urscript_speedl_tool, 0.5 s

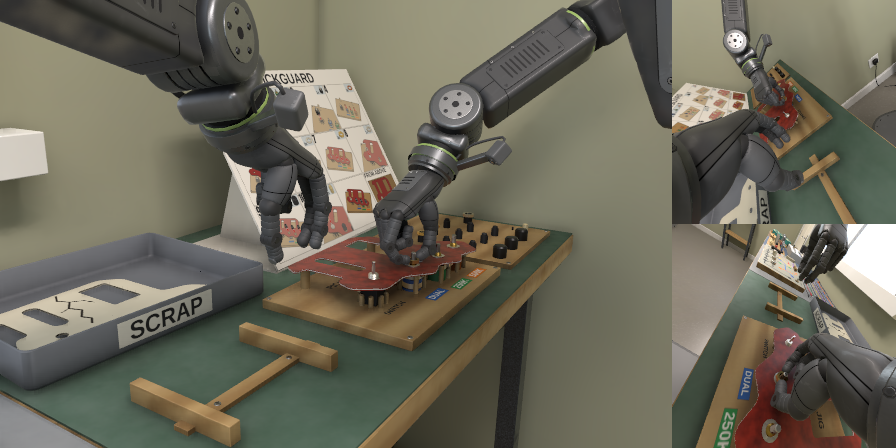R 94 243 699, 7 99 -14, -84 -1 -55, 3, tips 14 27 90, 15 50 91, 5 36 57, -8 34 51, -18 33 47. L -38 164 531, 0 100 0, -52 0 -85, 40, tips 13 -13 104, 20 -66 105, 6 -65 105, -8 -34 56, -18 -33 50. Base. Camera 273, 0 26 96, 100 -1 0

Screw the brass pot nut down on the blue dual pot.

speedl(in_tool([0.002, 0.002, 0.001, 0.27, 0.03, -1.69]), a=5) # right
rq_move(234) # right
set_thumb([0.001, -0.006, 0.002]) # right
set_index([0.000, 0.005, 0.002]) # right
set_middle([0.000, 0.000, 0.002]) # right
set_ring([0.000, 0.000, 0.000]) # right
set_little([0.000, 0.000, 0.000]) # right
speedl(in_tool([-0.001, 0.000, 0.000, 0.00, 0.00, 0.00]), a=5) # left
rq_move(130) # left
set_thumb([0.000, 0.000, 0.000]) # left
set_index([0.000, 0.000, 0.000]) # left
set_middle([0.000, 0.000, 0.000]) # left
set_ring([0.000, 0.000, 0.000]) # left
set_little([0.000, 0.000, 0.000]) # left
set_base([0.000, 0.000, 0.000])
